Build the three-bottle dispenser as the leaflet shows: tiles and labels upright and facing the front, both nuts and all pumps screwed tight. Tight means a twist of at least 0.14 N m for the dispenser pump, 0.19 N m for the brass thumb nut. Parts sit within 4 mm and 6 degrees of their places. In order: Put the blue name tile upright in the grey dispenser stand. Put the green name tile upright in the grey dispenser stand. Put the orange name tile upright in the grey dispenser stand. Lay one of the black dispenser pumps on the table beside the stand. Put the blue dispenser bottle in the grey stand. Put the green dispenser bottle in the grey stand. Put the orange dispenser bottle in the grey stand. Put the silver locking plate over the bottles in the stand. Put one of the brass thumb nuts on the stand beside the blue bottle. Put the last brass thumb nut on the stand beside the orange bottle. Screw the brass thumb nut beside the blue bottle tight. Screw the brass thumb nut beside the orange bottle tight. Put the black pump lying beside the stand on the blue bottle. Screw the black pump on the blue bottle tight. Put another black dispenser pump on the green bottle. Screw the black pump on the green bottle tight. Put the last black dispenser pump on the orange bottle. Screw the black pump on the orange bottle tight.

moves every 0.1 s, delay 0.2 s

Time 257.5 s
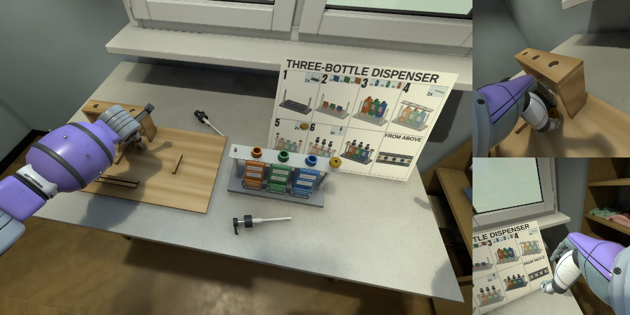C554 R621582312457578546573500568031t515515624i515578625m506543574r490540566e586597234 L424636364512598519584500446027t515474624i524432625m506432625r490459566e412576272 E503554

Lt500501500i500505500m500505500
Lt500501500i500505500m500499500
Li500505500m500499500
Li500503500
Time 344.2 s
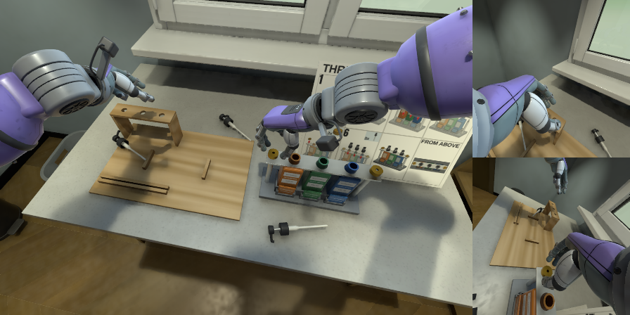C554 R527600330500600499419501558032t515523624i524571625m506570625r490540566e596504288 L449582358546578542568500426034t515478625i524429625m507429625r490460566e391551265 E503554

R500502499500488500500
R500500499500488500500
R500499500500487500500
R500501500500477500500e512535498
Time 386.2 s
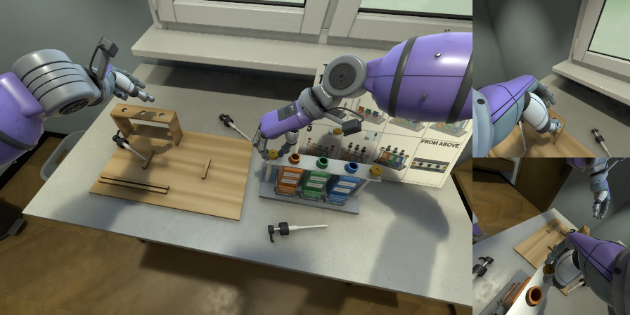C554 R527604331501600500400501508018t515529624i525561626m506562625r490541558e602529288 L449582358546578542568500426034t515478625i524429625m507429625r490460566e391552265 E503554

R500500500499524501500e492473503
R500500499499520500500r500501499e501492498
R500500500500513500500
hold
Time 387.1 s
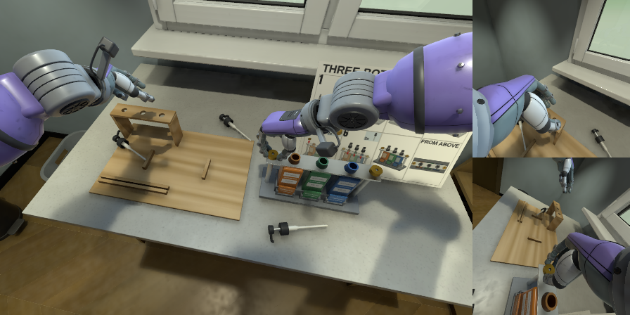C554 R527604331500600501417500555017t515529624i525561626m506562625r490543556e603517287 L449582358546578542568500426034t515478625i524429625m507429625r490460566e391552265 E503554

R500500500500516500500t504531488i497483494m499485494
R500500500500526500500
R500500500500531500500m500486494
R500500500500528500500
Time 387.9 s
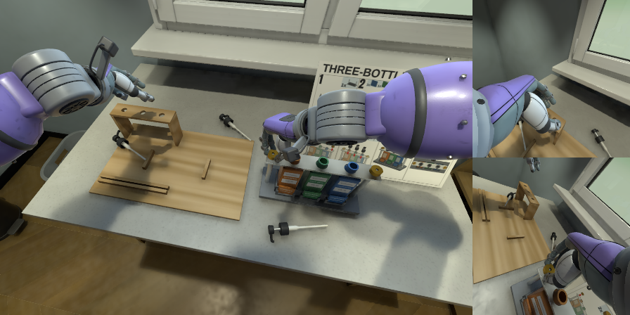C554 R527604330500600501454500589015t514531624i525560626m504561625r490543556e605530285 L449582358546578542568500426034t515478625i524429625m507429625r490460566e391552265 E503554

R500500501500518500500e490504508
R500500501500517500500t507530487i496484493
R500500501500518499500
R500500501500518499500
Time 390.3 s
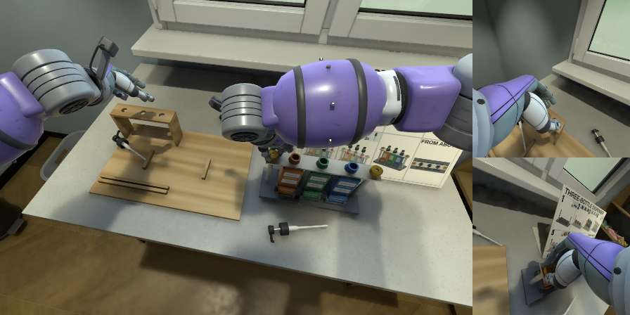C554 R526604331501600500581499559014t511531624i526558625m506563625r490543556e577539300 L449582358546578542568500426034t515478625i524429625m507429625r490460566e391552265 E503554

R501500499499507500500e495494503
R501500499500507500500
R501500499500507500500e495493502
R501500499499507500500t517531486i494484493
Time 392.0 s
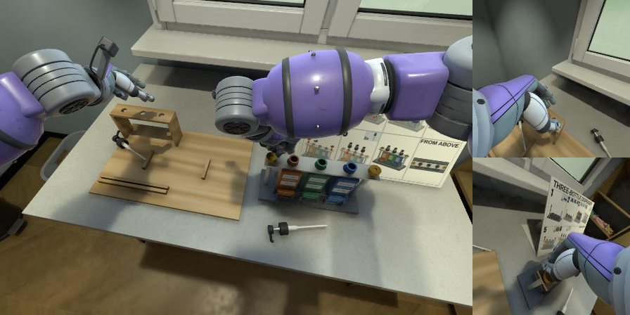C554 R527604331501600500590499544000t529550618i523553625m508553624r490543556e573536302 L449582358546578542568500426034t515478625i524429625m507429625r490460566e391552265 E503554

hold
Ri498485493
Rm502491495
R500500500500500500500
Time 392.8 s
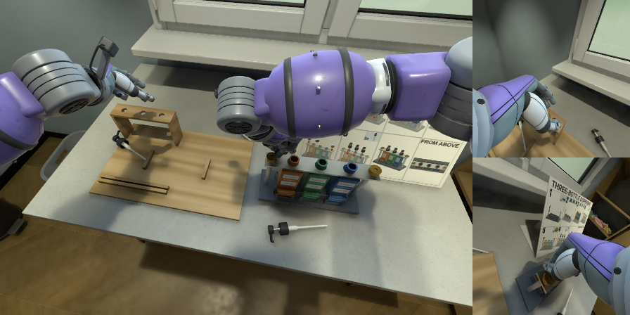C554 R529604332502600501590497543000t526551619i518552624m506549622r490543556e573536302 L449582358546578542568500426034t515478625i524429625m507429625r490460566e391552265 E503554

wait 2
Rt493514492
Rt494514493
Rt493509495i503489495m500497498r500499501
Rt492492502i504500499m500509502r500498504
Rt490477505i504514501m501514502r500496507
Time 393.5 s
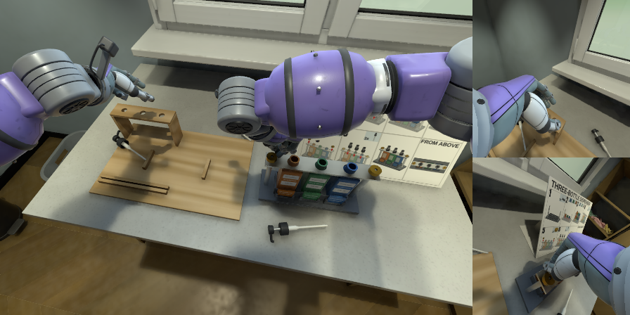C554 R529604332503600501590497543000t526551619i518552624m506548622r490543556e573536302 L449582358546578542568500426034t515478625i524429625m507429625r490460566e391552265 E503554

Rt490474505i502514500m500519503r500498507
Rt490478504i501512500m500515502r500499506
Rt489478503i501508500
Rt487479503
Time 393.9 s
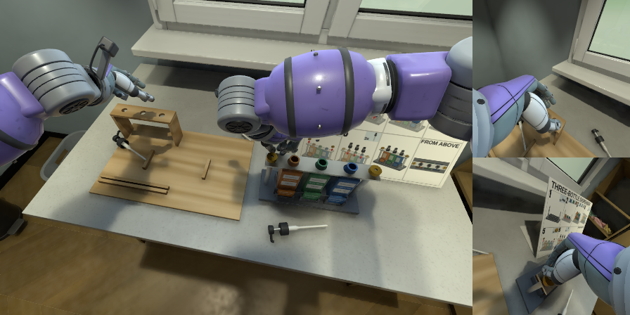C554 R529604332502600502590497543007t524540621i523563625m507562624r490540563e574536301 L449582358546578542568500426034t515478625i524429625m507429625r490460566e391552265 E503554

Rt487477502
Rt487478502
Rt489481501
Rt490490500
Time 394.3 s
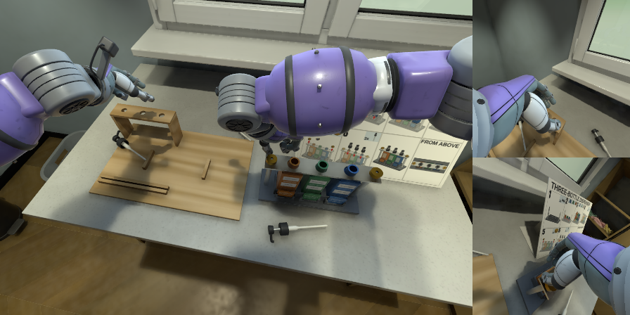C554 R529604332502600502590497543027t518528623i524570625m506570625r490540566e574536302 L449582358546578542568500426034t515478625i524429625m507429625r490460566e391552265 E503554

Rt495499499
Rt505510500
Rt508513500
Rt508515500
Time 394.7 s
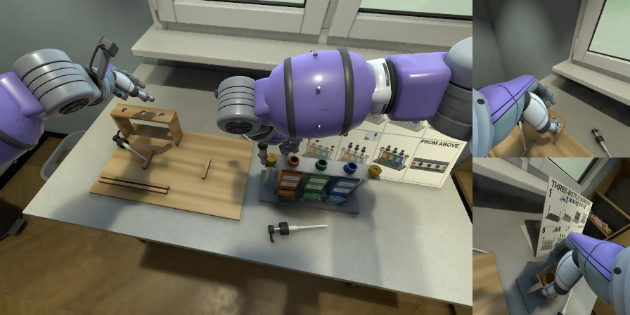C554 R529604332502600501590497543046t507509624i524571625m506570625r490540566e573536302 L449582358546578542568500426034t515478625i524429625m507429625r490460566e391552265 E503554

Rt506515499
Rt504515499
Rt503515498
R499498499500495501500t502516498
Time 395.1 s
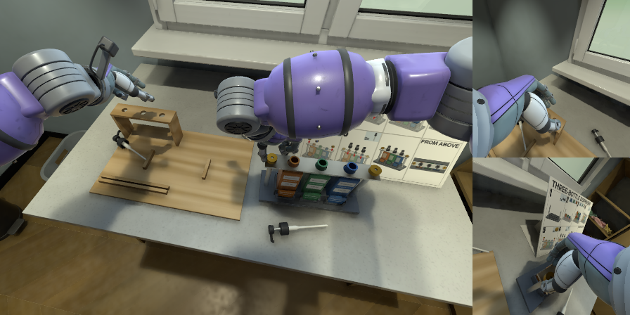C554 R528604331502600501590498543039t515516625i524571625m506570625r490540566e573536302 L449582358546578542568500426034t515478625i524429625m507429625r490460566e391552265 E503554

R491494491499484503500t502516498
R486490487498471503500t501515497
R490492490499459502500t499509498e522482494
R496495496500450502500t498497500e534480488
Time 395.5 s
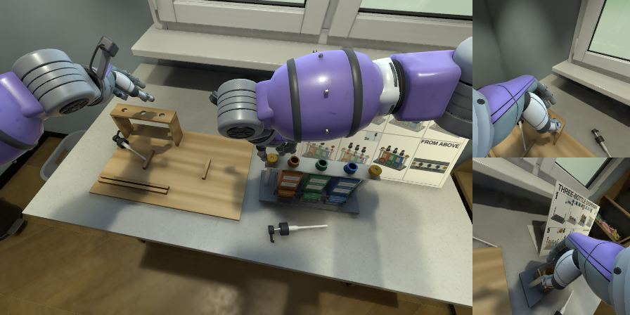C554 R525603329500600500582500557027t518529624i524571625m506570625r490540566e575535301 L449582358546578542568500426034t515478625i524429625m507429625r490460566e391552265 E503554

R500498499501448501500t498491502e540482483
R500500500501447501500
R500500500500446501500t499494501e541487476
R500500500500445501500
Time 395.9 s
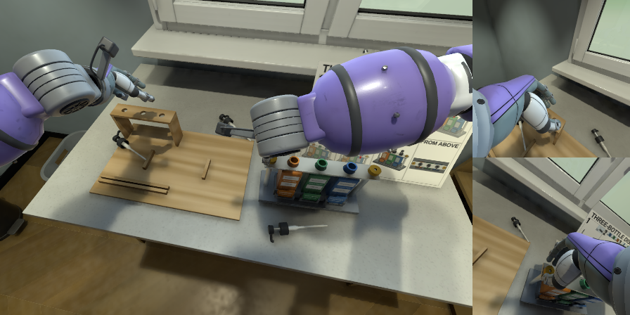C554 R523601327499600499525501597028t516527624i524571625m506570625r490540566e587528297 L449582358546578542568500426034t515478625i524429625m507429625r490460566e391552265 E503554

R500499500501446502500e529482478
R500499500501451502500
R501499501501466502500
R500499501500480501500
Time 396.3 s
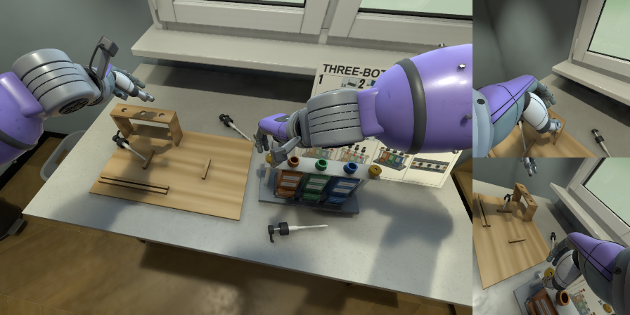C554 R523601327499600499449501586032t515523624i524571625m506570625r490540566e601522288 L449582358546578542568500426034t515478625i524429625m507429625r490460566e391551265 E503554

R500500500500486501500
R500500500500488501500
R500500501500488500500e488481505
R500500500500487500500
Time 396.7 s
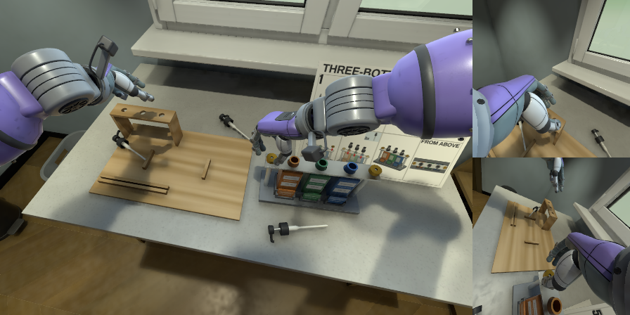C554 R523601327498600499425499566032t515523624i524571625m506570625r490540566e602515286 L449582358546578542568500426034t515478625i524429625m507429625r490460566e391551265 E503554

R499500499499487500500e478471508
R500500500500488500500e477474507 Le500498499
R501499503501488500500
R500501501501486500500
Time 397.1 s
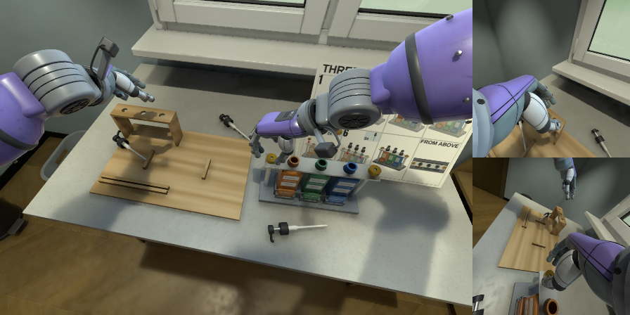C554 R523602327499600499414499551032t515523624i524571625m506570625r490540566e596507289 L449582358546578542568500426034t515478625i524429625m507429625r490460566e391552265 E503554

R501500499500485500500
R501500500500485500500
R500500500500485500500
R500500500500485501500
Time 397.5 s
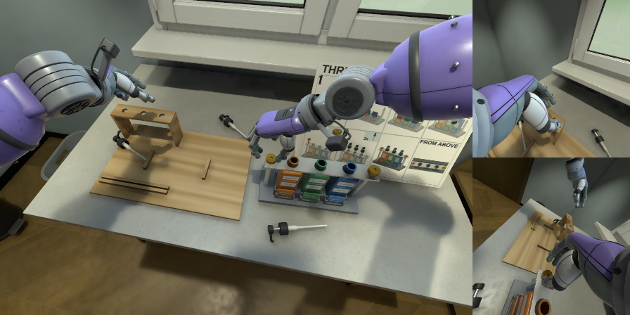C554 R523602327499600499406499533032t515523624i524571625m506571625r490540566e599513288 L449583358546578542568500426034t515478625i524429625m507429625r490460566e391552265 E503554

R500500500500485501500
R500500500500476500500e496518505
R500500500501462500500
R500500500501452500500e476520518
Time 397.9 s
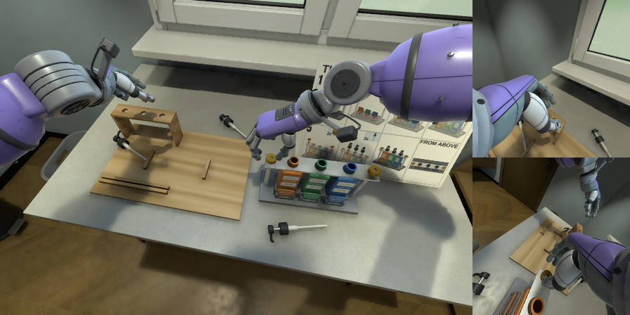C554 R523601327499600499400499510032t515523624i524571625m506571625r490540566e602523287 L449582358546578542568500426034t515478625i524429625m507429625r490460566e391552265 E503554

R500500501501448501500
R499500500501446501500e458510524
R499501500501446500500
R499500500501445499500e451502521
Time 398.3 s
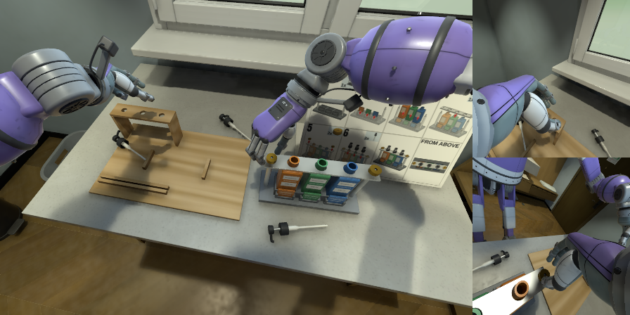C554 R523601327498600499417498444032t515523624i524571625m506571625r490540566e593530294 L449582358546578542568500426034t515478625i524429625m507429625r490460566e391551265 E503554

R500501500501446499500
R500502501502452499500e460498512
R500506501502462499500
R500509501501475499500
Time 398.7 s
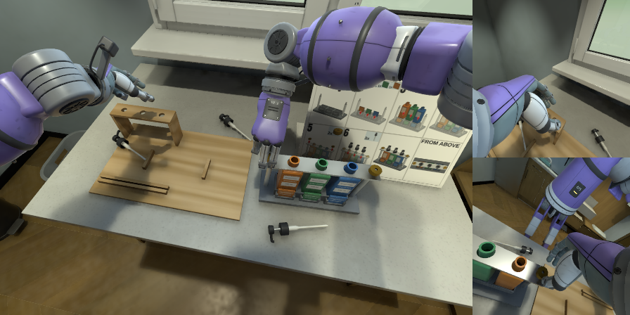C554 R523601327497600499481498402032t515523624i524571625m506571625r490540566e575532302 L449582358546578542568500426034t515478625i524429625m507429625r490460566e391551265 E503554

R500509500500488499500
R500505500
hold
hold
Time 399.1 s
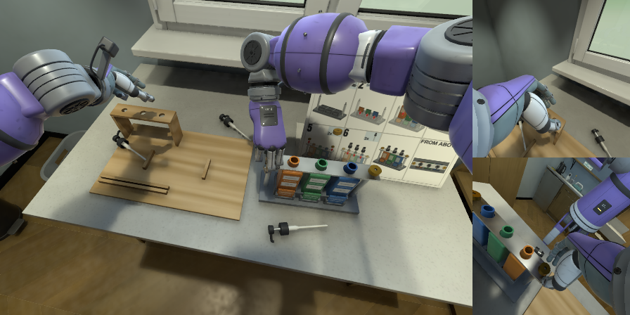C554 R523604327498600498512499401032t515523624i524571625m506571625r490540566e566534304 L449582358546578542568500426034t515478625i524429625m507429625r490460566e391552265 E503554

hold
Rt500505500i500496500m500495500
hold
Rt500505500i500496500m500495500
Rt500504500i500496500m500495500
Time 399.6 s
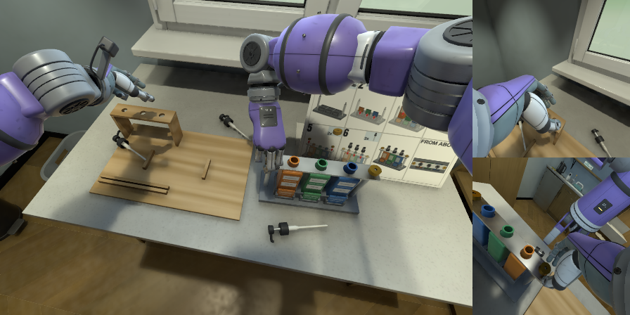C554 R523604327499600499512499401028t515526624i524569625m506568625r490540566e565534304 L449582358546578542568500426034t515478625i524429625m507429625r490460566e391551265 E503554

Rt500502500i500496500m500495500
Rt500499500i500496500m500495500
Ri500496500m500495500
Ri500501500m500495500
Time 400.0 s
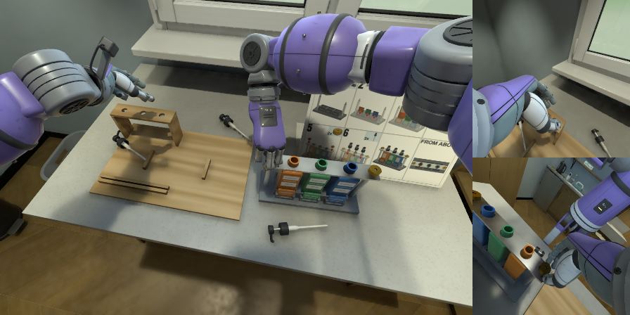C554 R523604327499600499512499401019t515528625i524564625m506562625r490540566e565534304 L449582358546578542568500426034t515478625i524429625m507429625r490460566e391551265 E503554

R501501500500504500500i500501500m500495500
R500501501500511500500m500495500
R500500500500519500500m500495500e513499498
R500500500500526500500t500504500i500499500m500499500
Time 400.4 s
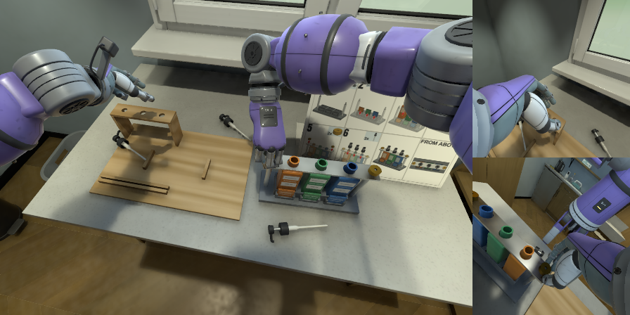C554 R523605327499600499508499400018t515527625i524564625m506555625r490540566e566534304 L449582358546578542568500426034t515478625i524429625m507429625r490460566e391551265 E503554

R501500500500530500500t501509498i499496499m500499498r500500499
R501500500500531501500t502515496i499494498m500497497r500500497e527499492
R501500499500532501500t503516495i499493498m499495497
R501499498500532500500t504515496r500500497
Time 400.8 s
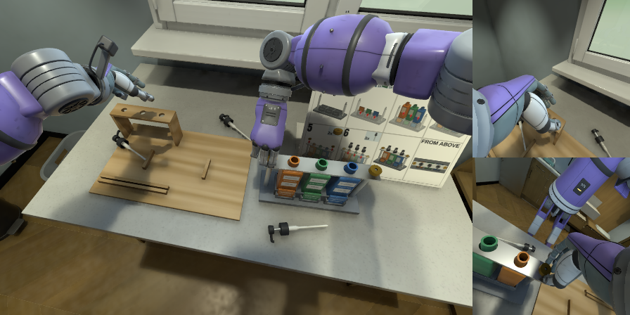C554 R523604327498600500470500405014t513528624i523562625m506552624r490540565e573534302 L449582358546578542568500426034t515478625i524429625m507429625r490460566e391551265 E503554

R501499497500532500500r500500497
R501499497500532500500t507513497m500499500e530496486
R501499497500532501500t509512497r500500497
R501499497499532501500i499495498r500501497e527493485
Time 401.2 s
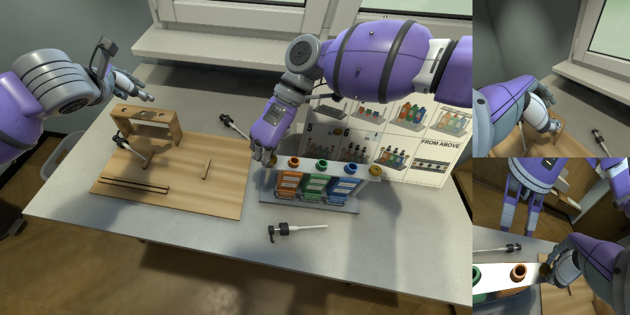C554 R523604327499600502430500429006t509533623i523560624m505548622r490540561e585534298 L449582358546578542568500426034t515478625i524429625m507429625r490460566e391551265 E503554

R501500497499533501500t507512497i499494499m500498500
R501500497500532500500r500501498
R501499497500532500500m500497499r500501498e519486487
R501499497500532501500t507510498i499495499m500496499
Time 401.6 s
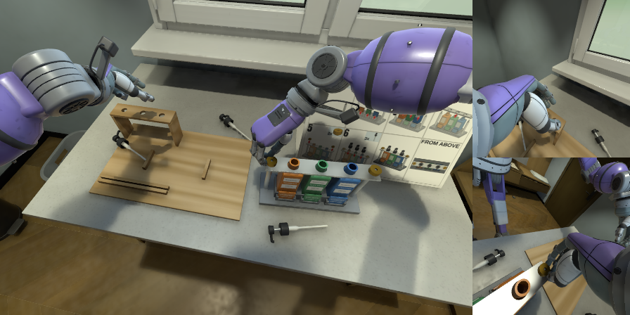C554 R523605327499600502405499468001t509537622i523558624m506549623r490541558e595531292 L449582358546578542568500426034t515478625i524429625m507429625r490460566e391551265 E503554

R501500497500532500500m500495498r500501499
R502502497500531500500i500496499r500501499e500468498
R502503496500528500500t506508498i500496499m499492497
R502502495499521500500e484461505
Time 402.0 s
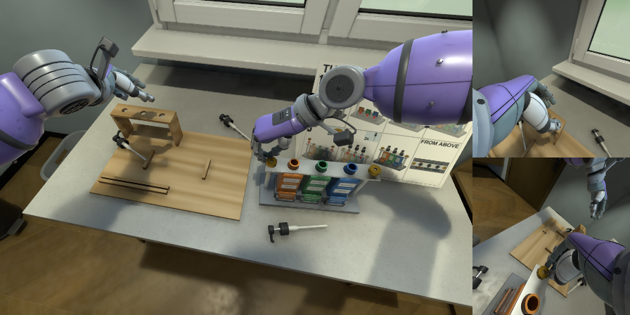C554 R523604328500600503401499514000t510542622i522555624m506551625r490542556e601524288 L449582358546578542568500426034t515478625i524429625m507429625r490460566e391551265 E503554

R501502494498517500500m499491496r500501500e487476504
R501503494499515500500i500498499m500490496
R501504494499516500500t507507498
R501504495499522500500m500492496
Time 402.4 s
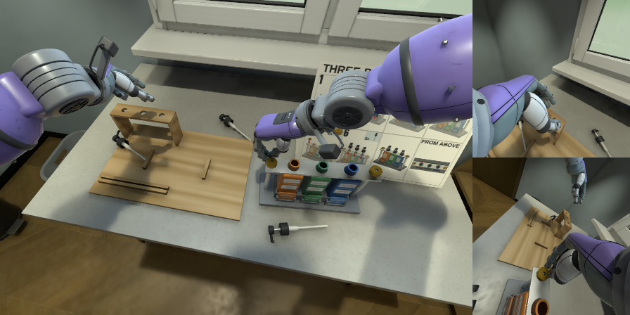C554 R523603328500600503410499543000t509543622i523552624m505552626r490543556e596510289 L449582358546578542568500426034t515478625i524429625m507429625r490460566e391551265 E503554

R501504496499527500500i500499500
R501504497500523500500
R499504497500516500500
R499504496500511500500
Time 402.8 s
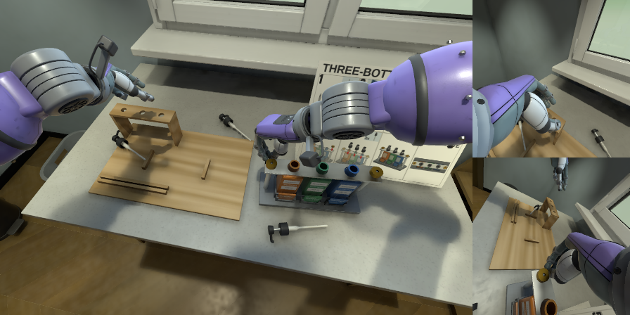C554 R523603327501600502428499569000t509544621i523550623m506553626r490544556e603520286 L449582358546578542568500426034t515478625i524429625m507429625r490460566e391551265 E503554

R498504496500506500500
hold
R498504495
Rt507506498
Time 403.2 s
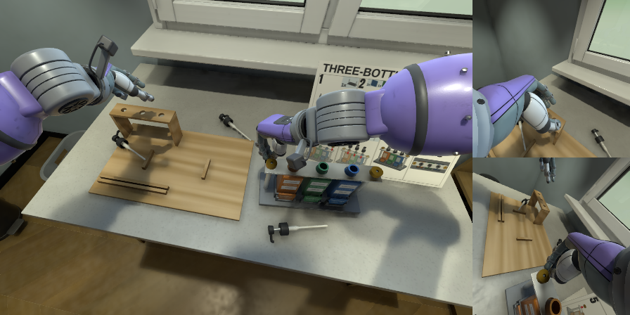C554 R524603328501600503438499578000t509544621i523550623m506553626r490544556e604525286 L449582358546578542568500426034t515478625i524429625m507429625r490460566e391551265 E503554

R500500500500500500500
hold
hold
hold
hold
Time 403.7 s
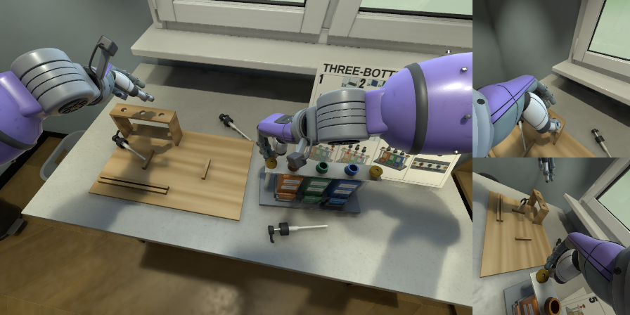C554 R524603329502600503438498579000t511544621i523550623m506553626r490544556e604525286 L449582357546578542568500426034t515478625i524429625m507429625r490460566e391551265 E503554

R498496498
R497492499t505501500i500503501m500496497r500499501
R497489499t504490502i501512502m500508499r500498506
R499491498t503481503i501515502m500515500r500499507
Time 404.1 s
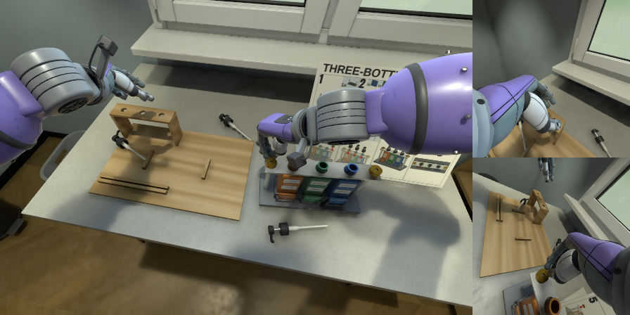C554 R524603329501600503438499579000t511544622i523550623m506552626r490544556e604525286 L449581358546578542568500426034t515478625i524429625m507429625r490460566e391551265 E503554

R502493495499500500500t501481502i501517501m500518500r500498508
R503495490498500501500m500512500r500499505
R503497489498500501500i500506500r500499503
R503498490498500501500
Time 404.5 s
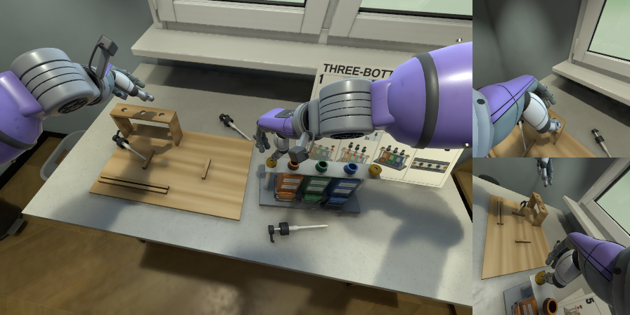C554 R524599328501600502438499578023t515528624i524565625m506566625r490541563e605522285 L449581358546578542568500426034t515478625i524429625m507429625r490460566e391551265 E503554

R502500494
R501502497
R500503499
R500503500
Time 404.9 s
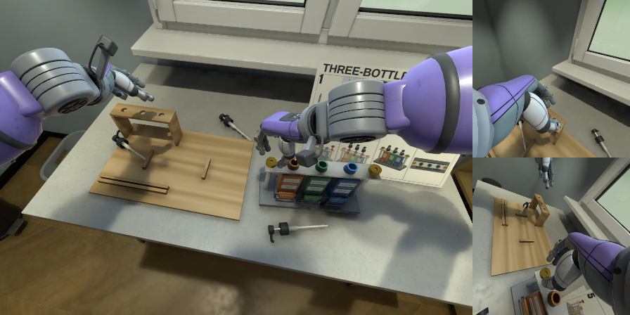C554 R525598324500600500438500578034t515522624i524571625m506571625r490540566e607522283 L449581358546578542568500426034t515478625i524429625m507429625r490460566e391551265 E503554

hold
hold
hold
R500504503
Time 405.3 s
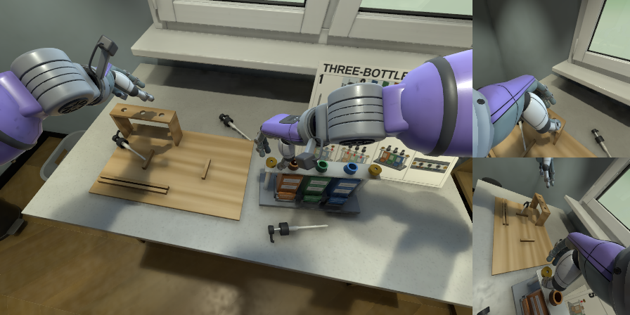C554 R525599323500600500438500579034t515522624i524571625m506571625r490540566e607523283 L449581358546578542568500426034t515478625i524429625m507429625r490460566e391551265 E503554

R501508504
R501510503
R501509501
R500507500e498501502
R500505500
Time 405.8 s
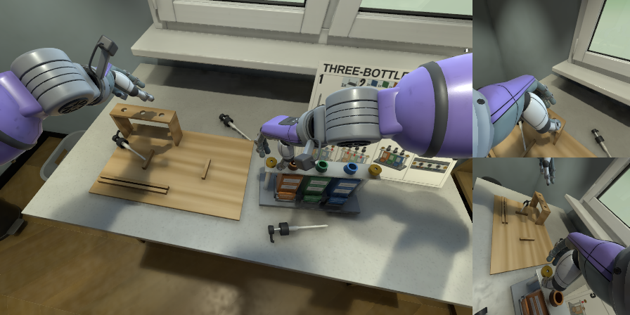C554 R525602325500600500438500578034t515522624i524571625m506571625r490540566e607524283 L449581358546578542568500426034t515478625i524429625m507429625r490460566e391551265 E503554

hold
hold
R500500500
hold
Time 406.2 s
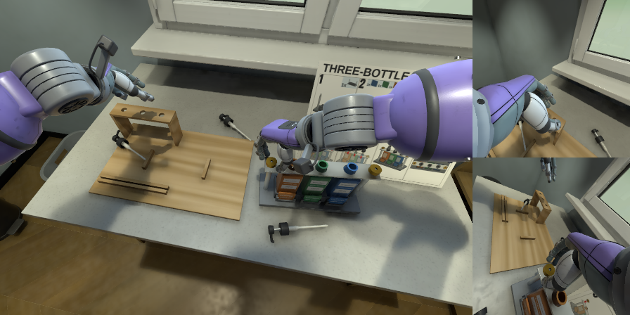C554 R525604325500600500438500578034t515522624i524571625m506571625r490540566e606525284 L449581358546578542568500426034t515478625i524429625m507429625r490460566e391551265 E503554

Rt500504500i500498500m500497500
Rt500506500i500496500m500495500
Ri500496500
Rt500505500i500496500m500495500
Rt500504500i500496500m500495500
Rt500499500i500496500m500495500
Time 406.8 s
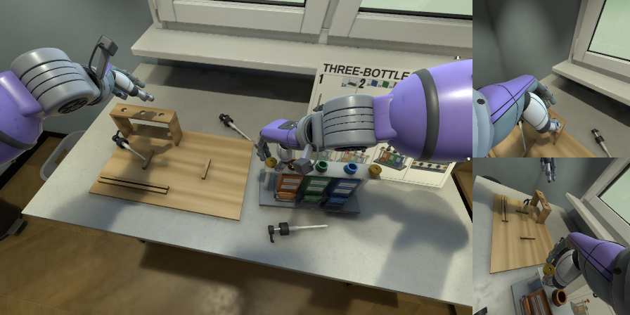C554 R525604325500600500438500578024t515527624i524567625m506567625r490540566e606525284 L449581358546578542568500426034t515478625i524429625m507429625r490460566e391551265 E503554

Ri500495500m500498500
Ri500495500m500500499
Rt500506499i499498500m500497499
Rt501515496i499495498m500493497r500500498
Rt502523493i498491496m499489496r500500497
Rt503522493i498490496
Ri498489496m499489496r500500497
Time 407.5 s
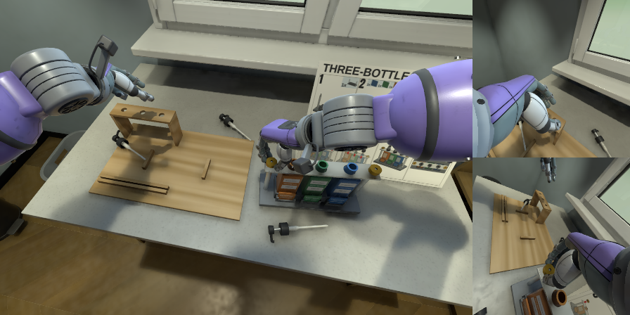C554 R525604325500600500438500578019t515529624i524563626m507562625r490540566e606525284 L449581358546578542568500426034t515478625i524429625m507429625r490460566e391551265 E503554

R500500500500504499500r500500497
R500500500500508499500t503524491i499488496m500488495
R500500500500509500500t504527490i498487496m500487494r500500497
R500500500500509500500t505530488i498486495m500485493
